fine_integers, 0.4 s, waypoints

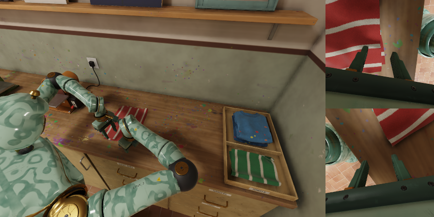R 419 -90 57, 2 22 -98, 100 3 3, 51. L 415 63 59, 3 -11 -99, -100 -4 -3, 50. Base. Camera 167 -492 738, 58 44 -68, 59 -81 -1
41895,-8960,5720,-20832,-21527,-2632,5052,41485,6319,5895,22186,-21385,1469,4998,0,0,0

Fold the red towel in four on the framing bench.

41953,-8988,5682,-20817,-21522,-2628,5052,41525,6291,5884,22188,-21384,1456,4998,1528,-4527,1655
